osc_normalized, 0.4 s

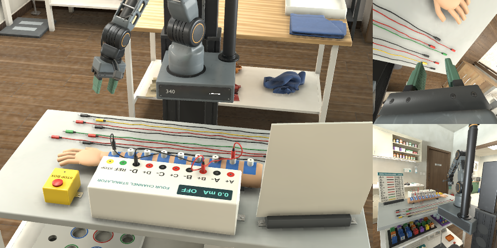R 417 -242 209, 15 -26 -95, 58 -75 30, 44. Base. Camera 1871 183 1035, -83 -8 -54, -10 99 0

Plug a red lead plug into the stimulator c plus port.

[-0.035, -0.080, -0.115, -0.258, 0.312, 0.190, 0.07, 0.000, 0.000, 0.000]
